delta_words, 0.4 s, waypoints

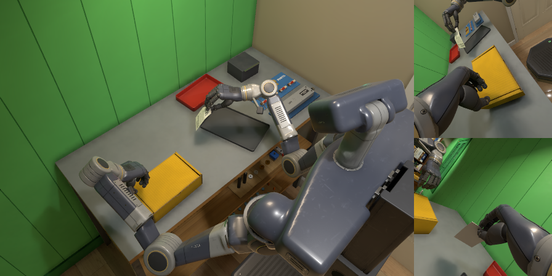R 3 960 944, -70 71 -4, -71 -70 -4, 0, tips 16 41 123, 21 53 125, 4 53 125, -12 47 121, -28 51 109. L -241 1015 616, -1 100 -1, -64 -2 -77, 20, tips 14 -30 124, 21 -64 125, 4 -64 125, -13 -65 121, -28 -67 110. Base. Camera 1147, -1 77 64, 100 1 0

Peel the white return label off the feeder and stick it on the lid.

R left 55 down 1 near 83 ccw 13t500507498i499494498m500497499r500500500l500500500 Lt500500500i500500500m500500501r500500500l500500500 B500500500
